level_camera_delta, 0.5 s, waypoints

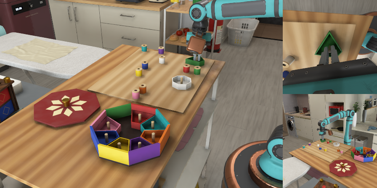R 257 542 1227, 0 100 0, 98 0 -19, 9. Base. Camera 579, -1 52 86, 100 2 0

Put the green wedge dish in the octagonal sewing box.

R500469499500500500491 B500500500
